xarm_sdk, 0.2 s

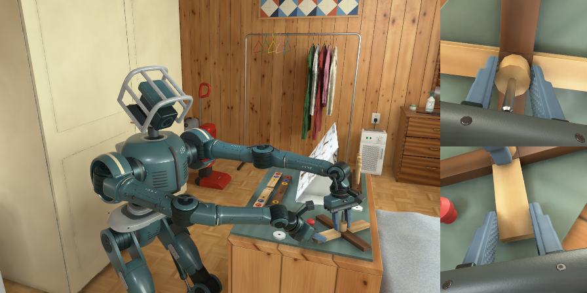R 639 216 872, 36 74 -57, 90 -43 1, 35. L 684 309 887, 13 5 -99, -53 -84 -12, 35. Base. Camera 1059 -789 1544, -62 72 -31, 76 65 -1
right.set_servo_cartesian([639.2, 215.6, 871.5, 179.1, -55.4, 65.5])
right.set_gripper_position(271)
left.set_servo_cartesian([684.2, 308.9, 887.0, -173.4, -4.9, -33.2])
left.set_gripper_position(268)
base.move(0.0, 0.0, 0.0)

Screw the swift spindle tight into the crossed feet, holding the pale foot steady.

right.set_servo_cartesian([639.1, 215.2, 871.9, 178.8, -55.5, 65.7])
right.set_gripper_position(0)
left.set_servo_cartesian([684.7, 309.5, 887.0, -173.0, -4.9, -33.7])
left.set_gripper_position(0)
base.move(0.0, 0.1, 0.0)
